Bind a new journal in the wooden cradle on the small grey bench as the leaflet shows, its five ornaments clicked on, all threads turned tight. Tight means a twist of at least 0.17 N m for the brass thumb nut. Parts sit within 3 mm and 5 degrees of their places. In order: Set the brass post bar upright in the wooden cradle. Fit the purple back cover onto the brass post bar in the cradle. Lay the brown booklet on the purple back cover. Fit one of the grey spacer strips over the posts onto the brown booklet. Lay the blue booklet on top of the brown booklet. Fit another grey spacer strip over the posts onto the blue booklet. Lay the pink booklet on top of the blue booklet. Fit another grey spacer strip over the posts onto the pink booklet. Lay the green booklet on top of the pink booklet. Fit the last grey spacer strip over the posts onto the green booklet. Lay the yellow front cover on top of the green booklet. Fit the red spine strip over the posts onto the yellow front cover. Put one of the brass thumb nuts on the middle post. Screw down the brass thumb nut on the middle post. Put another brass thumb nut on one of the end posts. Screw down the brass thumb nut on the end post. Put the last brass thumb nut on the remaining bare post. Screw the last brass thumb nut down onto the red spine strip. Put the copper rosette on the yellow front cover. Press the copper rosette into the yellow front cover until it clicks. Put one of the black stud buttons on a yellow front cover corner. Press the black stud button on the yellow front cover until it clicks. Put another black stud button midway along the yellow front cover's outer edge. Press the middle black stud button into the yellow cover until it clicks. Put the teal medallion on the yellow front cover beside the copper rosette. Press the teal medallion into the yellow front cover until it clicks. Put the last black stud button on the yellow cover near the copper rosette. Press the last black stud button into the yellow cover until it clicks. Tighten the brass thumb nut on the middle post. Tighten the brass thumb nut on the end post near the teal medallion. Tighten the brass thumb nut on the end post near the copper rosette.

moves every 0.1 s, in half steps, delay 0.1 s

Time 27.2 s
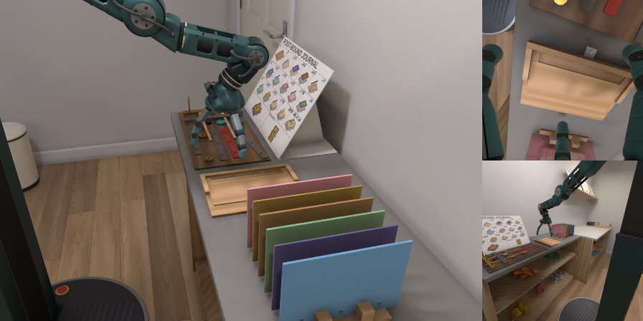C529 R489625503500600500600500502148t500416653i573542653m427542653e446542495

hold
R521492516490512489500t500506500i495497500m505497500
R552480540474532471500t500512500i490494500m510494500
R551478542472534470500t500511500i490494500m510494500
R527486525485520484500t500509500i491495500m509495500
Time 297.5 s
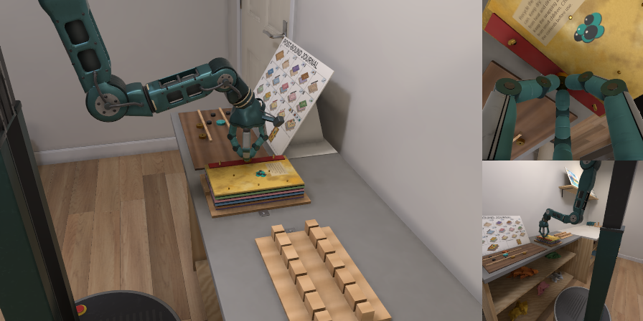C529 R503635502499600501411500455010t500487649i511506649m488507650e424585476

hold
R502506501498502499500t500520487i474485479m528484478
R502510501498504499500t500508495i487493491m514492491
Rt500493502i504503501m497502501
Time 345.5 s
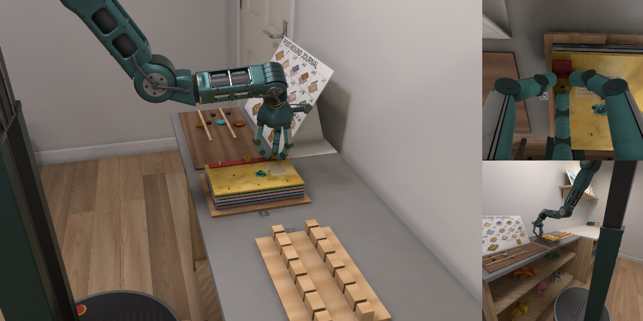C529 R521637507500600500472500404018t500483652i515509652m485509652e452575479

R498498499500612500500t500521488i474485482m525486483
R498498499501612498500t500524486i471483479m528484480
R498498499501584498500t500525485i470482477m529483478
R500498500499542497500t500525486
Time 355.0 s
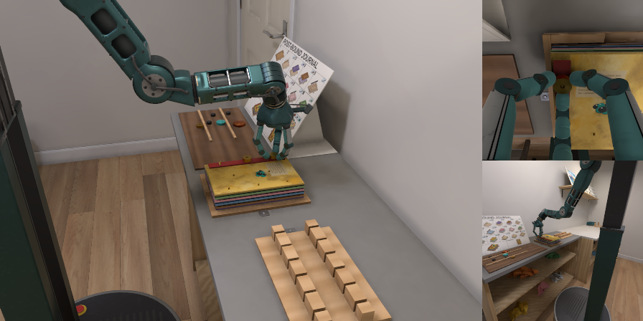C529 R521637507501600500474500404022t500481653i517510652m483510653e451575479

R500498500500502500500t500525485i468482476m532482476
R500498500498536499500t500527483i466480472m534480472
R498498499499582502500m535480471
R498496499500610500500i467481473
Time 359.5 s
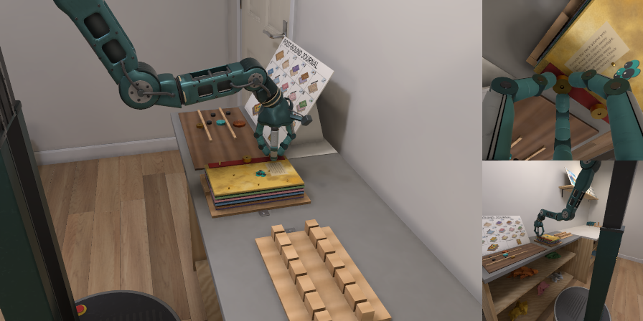C529 R521637507500600500409500458021t500482651i516509651m483510651e441580481

Rt500498499i501501499m498501499
Rt500497500
Rt500499500
hold
hold
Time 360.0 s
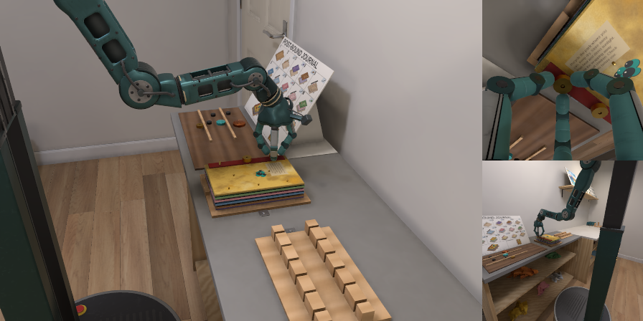C529 R521637507500600500409500458025t500480650i517510651m481511650e441580481

hold
R498500499499458502500
R498500499501418503500t500497502i503502502m497502502
R501498498502394501500t500495502i499500502m501499502
R503500499502384501500t500496502m507496502
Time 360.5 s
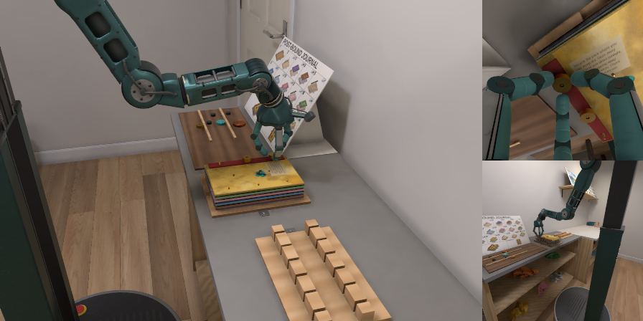C529 R521637507499600500431499428028t500478651i519511651m479512651e444579480

R504500502503408499500i497498501
R504498502503454499500i496498500m505497500
Rt500501500i499499500m502499499
Rt500513495i484491491m517490490
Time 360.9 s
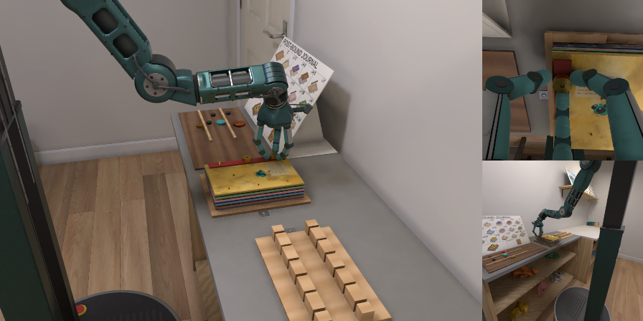C529 R521637507499600501475500403025t500475653i517510653m484509654e452575479

R500500500498532499500t500524488i471483479m530483478
R501500498498578499500t500528483i464479469m537479468
R500498500500608500500t500525485i466480471
R502498501500614500500t500526484i469482474m534481471
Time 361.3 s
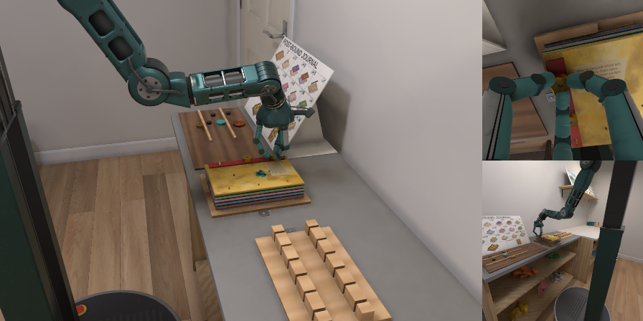C529 R521637506499600500444499417016t500479651i512507650m488507651e448577479

R504496502499596497500m532481473
R505496503499554497500i470482475
Ri470482475m532481472
R506496501501504498500
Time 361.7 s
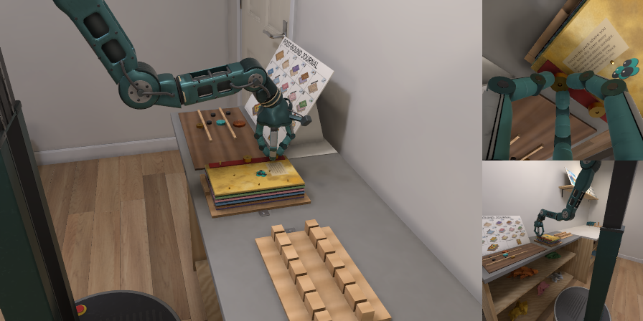C529 R520637507499600500410499457016t500479651i513507650m488507651e442580481

hold
hold
R502500501500500500500
Rt500528483i470481475m531480472
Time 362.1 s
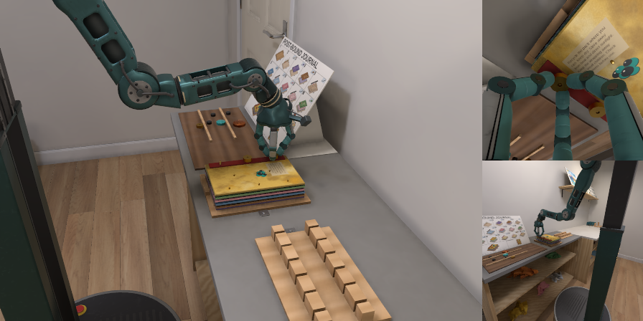C529 R520637507500600500410500457016t500479651i513507650m488507651e441580481

Rt500527484i470481476m531480473
Ri470481476m531480473
R500500500500500500500i470481476m531480473
Ri471481476m531480473
Ri471481476m531480473
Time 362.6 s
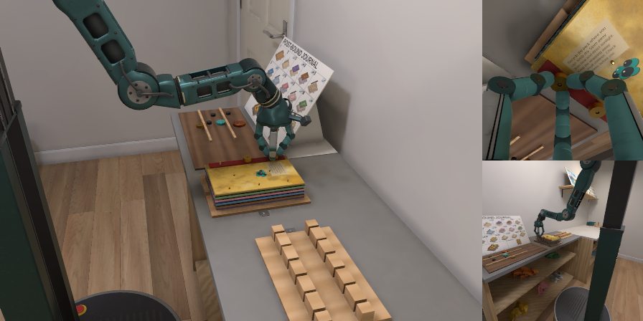C529 R520637507500600501410500456016t500479651i512507650m488507651e441580481

Ri471481476m531480473
Rt500523488i476484482m526483480
R504498500t500509496i490493495m511493494
R504496500500504500500t500499500i500500501m499500500
R506496501t500499500i501500500
Rt500498500i501501499m499500499
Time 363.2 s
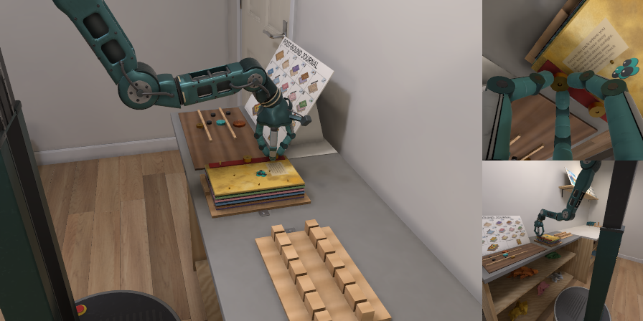C529 R520637506500600501410500457019t500478651i514508652m486508652e441580481

Rt500498500i501501499m500500499
Rt500497500i502501499m500500499
Rt500499500
R500500500t500502500
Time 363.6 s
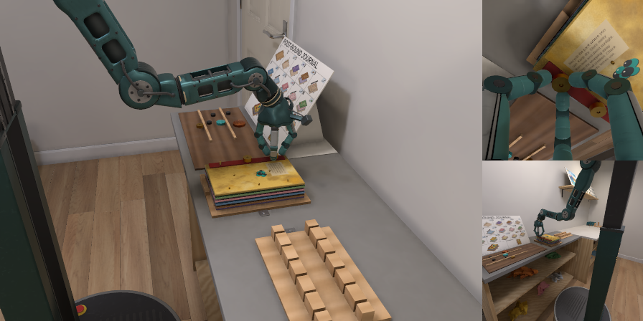C529 R521637507500600501409500458025t500475651i516509651m483510652e442580481

Rt500503500m501499498
hold
Rm502499498
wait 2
R495476502498496499500
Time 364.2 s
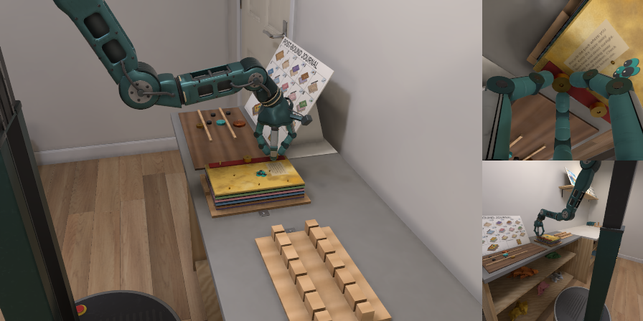C529 R521637507500600501409500458023t500478651i517510651m484509651e442580481

R486454506498490499500t500499501i502501502m497502501
R460450516498476499500t500500501i500500501m500500501
R434460524500462500500t500506498i493496497m507496497
R411482533499450502500t500499500i499500500m499501501
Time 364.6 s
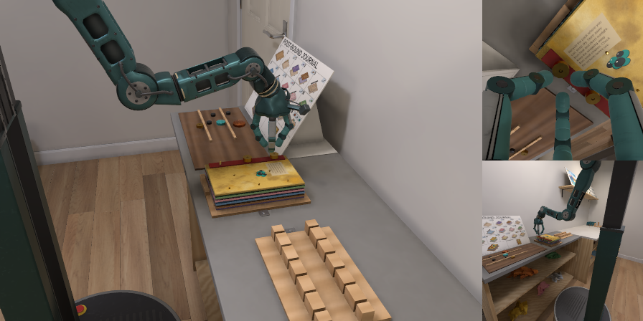C529 R518630508501600500413500451025t500477652i518510652m483510651e439581481

R399504536499446502500t500499501i503502501m496502502
R394530527499444502500
R405540514501450503500
R441530506501468503500
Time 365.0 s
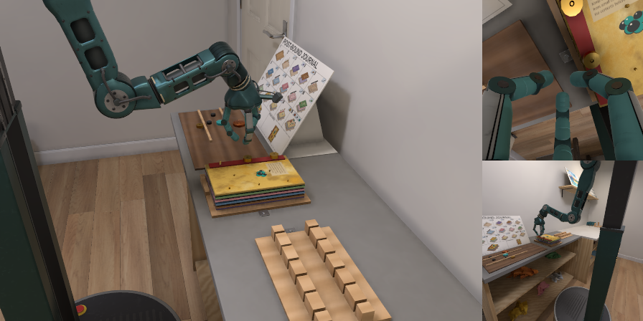C529 R498629514501600499437500422025t500478652i518510652m482510652e426585478

R479512502
hold
hold
hold
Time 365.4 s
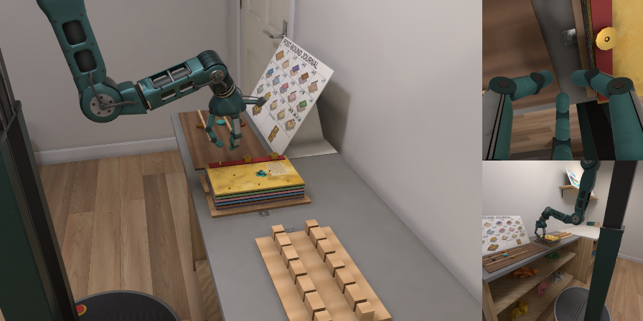C529 R490633515500600499449500414027t500478652i519511652m481511653e420586477

hold
B497500507
B491500519
B483500534
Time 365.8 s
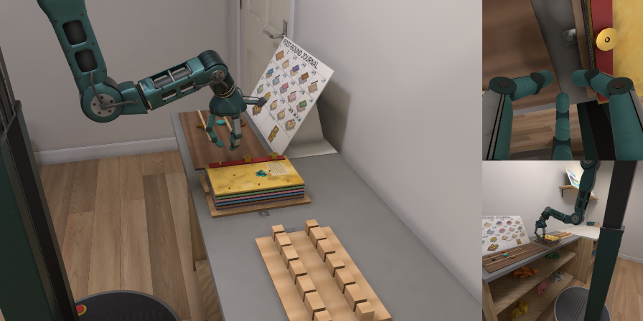C529 R490633516500600500449499414027t500478652i519511652m481511653e420586477

R495498502 B477499547
B471499558
B467498567
B464498573
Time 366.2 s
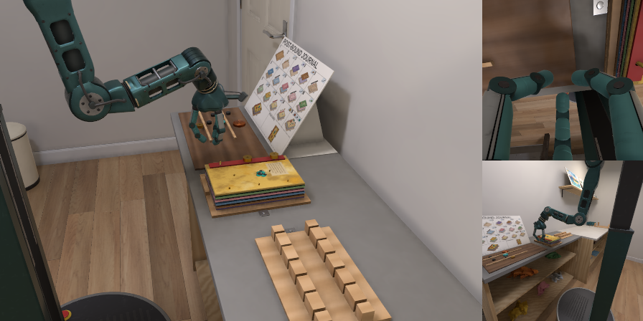C529 R474633525500600499460499408027t500478652i519511652m481511653e410586478

R500500500 B462497578
B461497579
B461497579
B463497574
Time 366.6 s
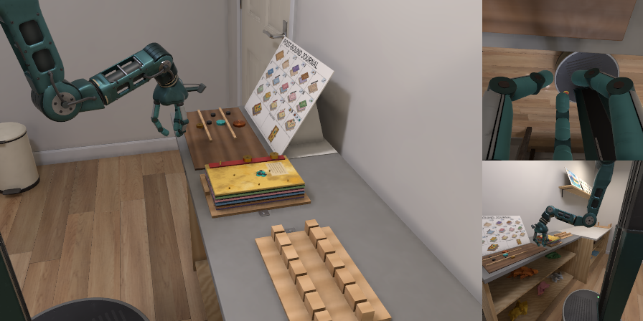C529 R445633537500600499481499402027t500478652i519511652m481511653e393586477

B465498569
R502500499 B469498560
B475498550
B481499539
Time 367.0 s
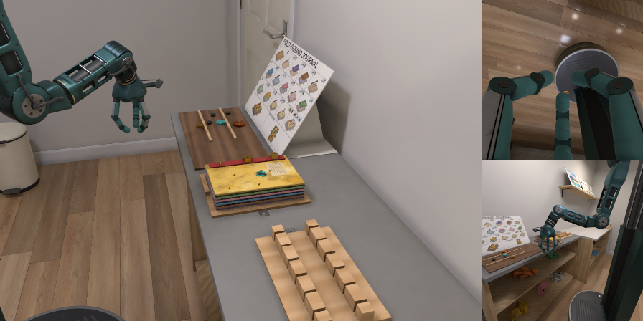C529 R416633541500600499501499400027t500478652i519511652m481511653e377586472

B488499524
R505502502 B495499511
B503499508
B513500515
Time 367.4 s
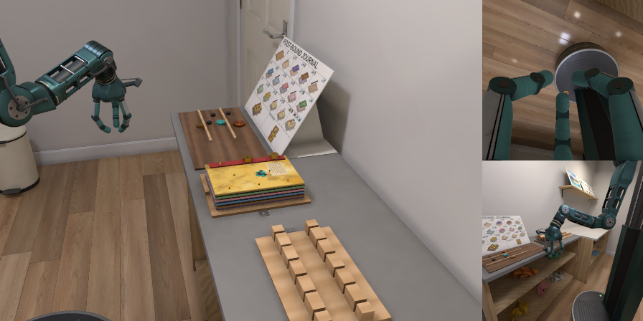C529 R404633542500600500509500400027t500478652i519511652m481511653e371586469

B523500530
R502502504 B533501545
B541502557
R500502504 B548503567
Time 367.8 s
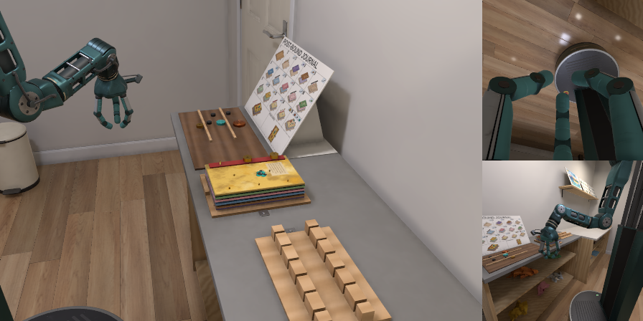C529 R403633551500600500516500401027t500478652i519511652m481511653e375586477

B553503572
B558504578
B560504581
R498502502 B561505582
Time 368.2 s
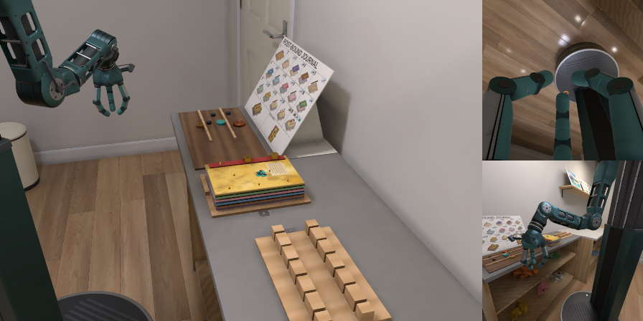C529 R393633577500600500535500406027t500478652i519511652m481511653e380586499

B559505580
B556504575
B552504568
B546503560
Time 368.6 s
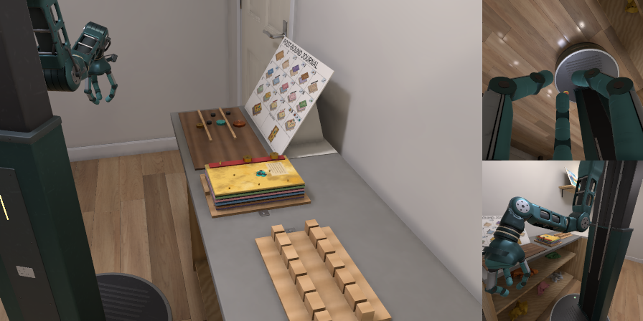C529 R375634604500600499556499417027t500478652i519511652m481511653e380586524

B538503550
B530502538
B520501525
B510501511
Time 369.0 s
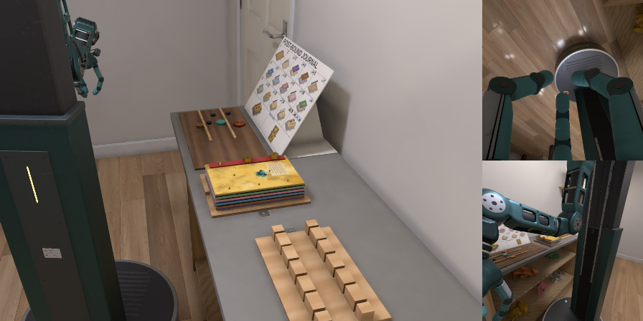C529 R359634619500600499568499427027t500478652i519511652m481511653e377586541

R503496496 B502501500
R503496495 B500501490
B499501479
B500501470
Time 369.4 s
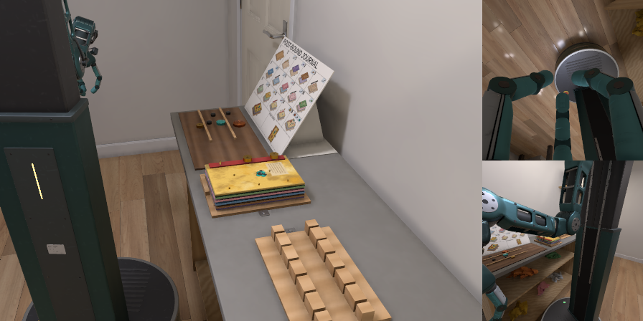C529 R358633621500600500569499427027t500478652i519511652m481511653e377586544

R501502504 B500501461
B501501452
R502500500 B500501443
B500501436
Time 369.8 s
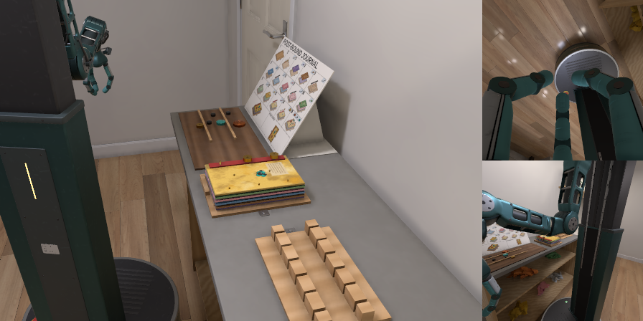C529 R370633623500600500561499420027t500478652i519511652m481511653e380586543

R502498498 B500501431
B500501425
B500501421
B500501418
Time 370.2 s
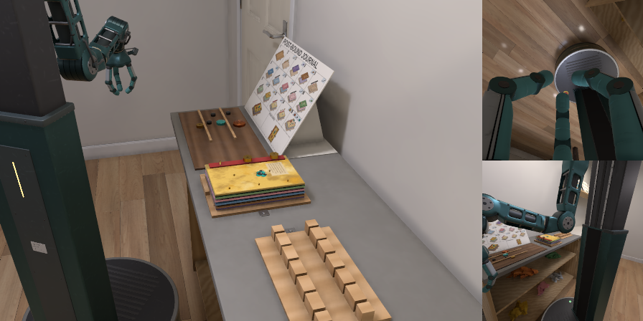C529 R393633621500600500544500410027t500478652i519511652m481511653e386586542

B501501416
R502500500 B501501415
B501501414
B500501415
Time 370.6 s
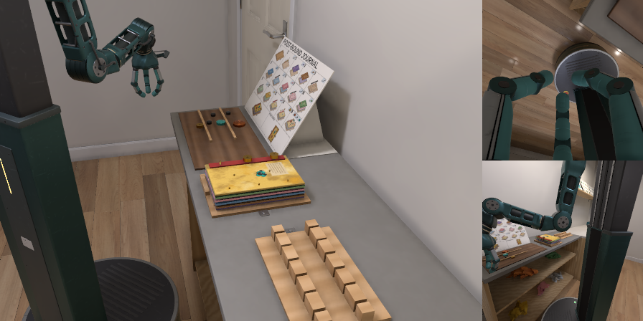C529 R419633615500600500521499402027t500478652i519511652m481511653e394586539

B500501419
B501501423
B501501428
R498500501 B501501433
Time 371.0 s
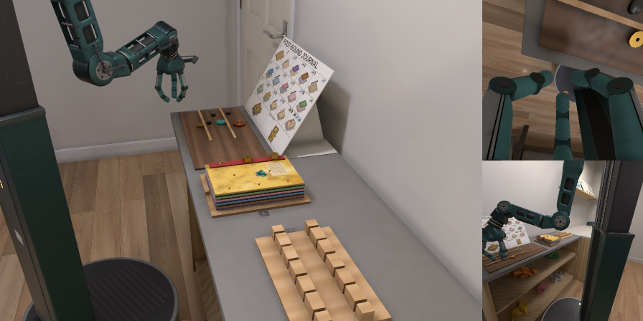C529 R442633602500600500497500400027t500478652i519511652m481511653e400586534

B501501440
B501501448
B501501456
B500501465
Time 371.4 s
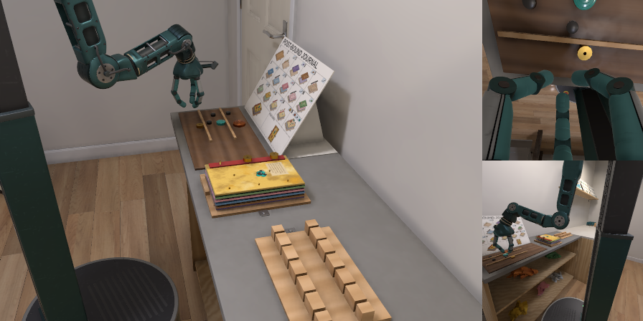C529 R457633589500600500480500402027t500478652i519511652m481511653e403586530

B500501475
R499500501 B501501485
hold
hold
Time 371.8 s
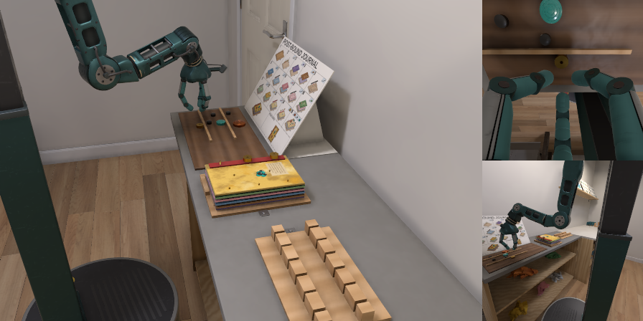C529 R463633582500600500472500404027t500478652i519511652m481511653e405586528

hold
hold
R499504499 B500500500
R497528500
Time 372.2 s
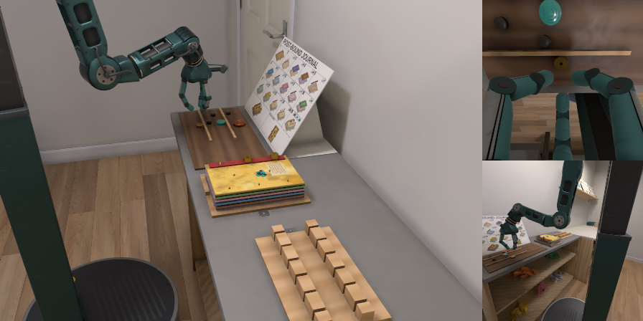C529 R463633583500600499472499404027t500478652i519511652m481511653e405586528

R495552503500498500500
R497542503
R499518501
hold
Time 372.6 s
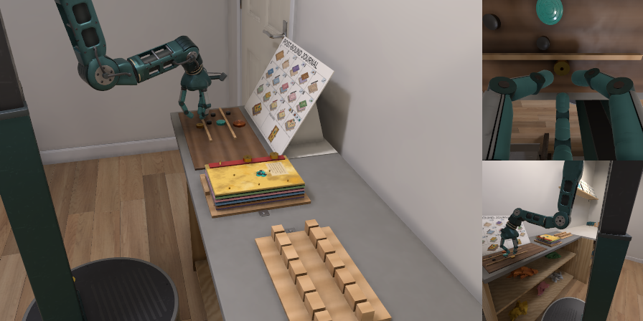C529 R462641583500600499473499404027t500478652i519511652m481511653e404586527

hold
R497512497503500500500t500498500i502501500m498501500
R494528498
R494534498t500498500m498501500
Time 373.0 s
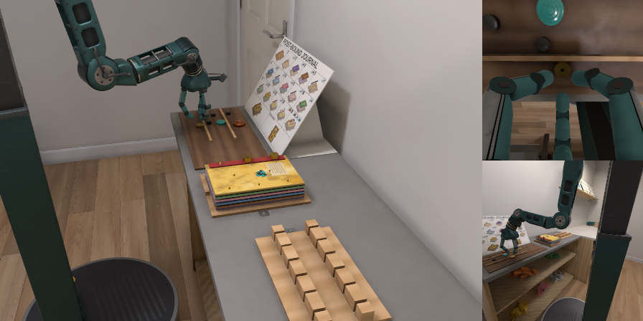C529 R462642583500600500473500404028t500478652i519511652m481511653e404586527

R497530500
R497526500
R497522500
R500512500
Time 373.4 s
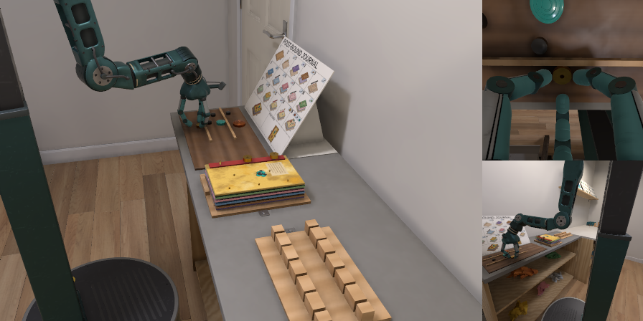C529 R461648583500600500473500404031t500476652i521512652m479512653e403586527

hold
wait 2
Rt500501500i499500500m502499499
Rt500505498i494496498m507496497
Rt500501500i499499500m502499500
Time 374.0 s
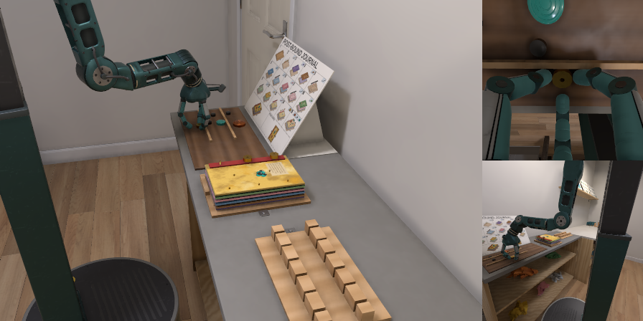C529 R461650583500600501473501404031t500476652i521512652m479512652e403586527

Rt500505498i494496497m507496497
Rt500509496i489494494m510494495
Rt500511495i487492493m512493493
Rt500510496i489494495m508495496
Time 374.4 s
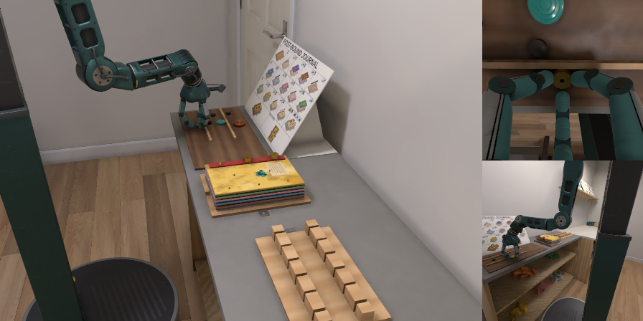C529 R461650582500600501473501404019t500479651i517510650m489506648e403586527

Rt500509497m503499500
Rt500508497i490494496m499500501
Rt500510496i488493494m501499500
Ri487492494m502499499
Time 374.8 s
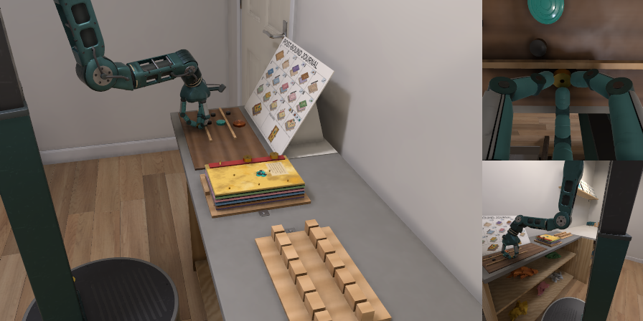C529 R461650583500600501473501404016t500479651i517510651m493504647e403586527

Rt500511495
Ri487492493
Ri487492493
hold
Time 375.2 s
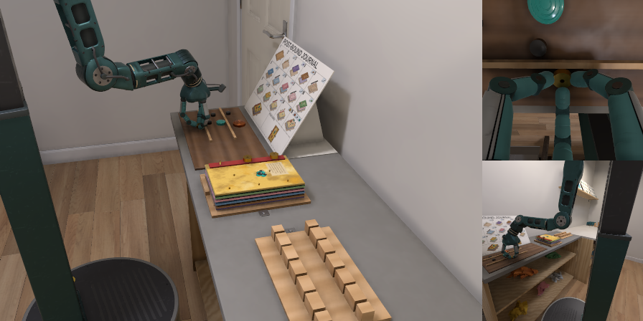C529 R461650582500600501473501404015t500480651i517510651m493504647e403586527

Ri488491493
R501494499i488491493
R501480496i488491493
R506466481i488491493
R513458455i488491493
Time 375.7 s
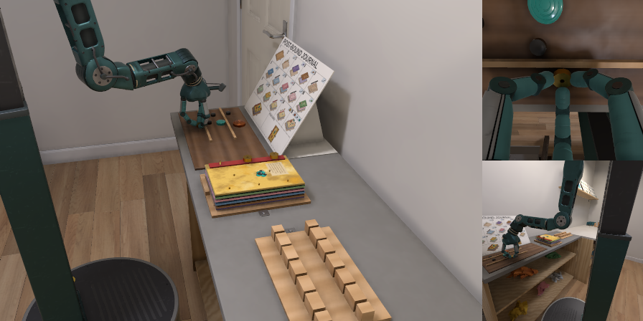C529 R461648582500600501473501404015t500480651i517510651m493504647e403586526

R521460425i488491493
R528464399497498500500i488491493
R534470383i488490493
R535474376497496500500i488490493
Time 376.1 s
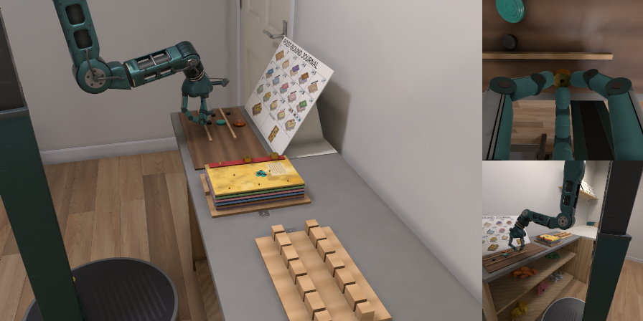C529 R465640568500600501473501404015t500480651i517510651m493504647e401586523

R532476373497496500500i488490493
R532474373496498499500i489490493
R534474375496498499500i489490493
R532474373497498497500i489490493
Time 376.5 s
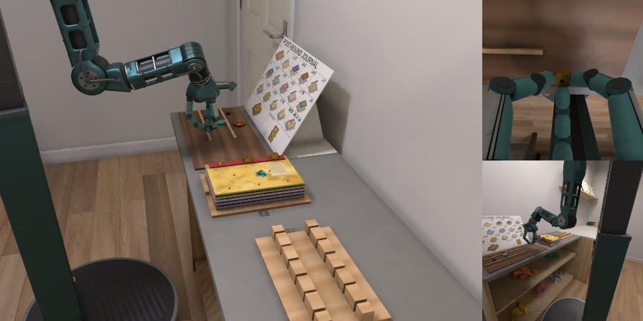C529 R472634543501600500475500403015t500480651i517510651m493504647e402586521

R531478372497498497500i489490493
R529484371499496499500i489489493
R525494370499492501500i489489493
R520506368502490504500i489489493
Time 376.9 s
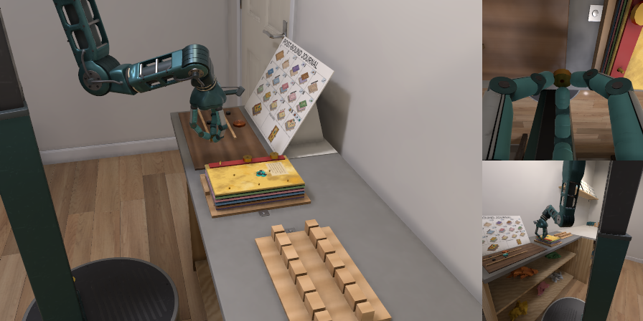C529 R478630516503600499477500403015t500480651i517510651m493504647e410585516

R514510397502492504500i489489493
R507506447500496503500i489489493
Ri489489493
Ri489489493
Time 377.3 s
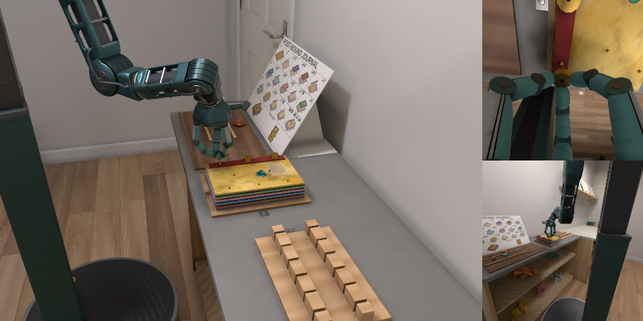C529 R481631496501600501482501402015t500480651i517510651m493504647e419582508

Ri489489493m501499499
Ri489488493
R501502499497500503500i489488493
R509506502495500517500t501512495i489488493m500499500
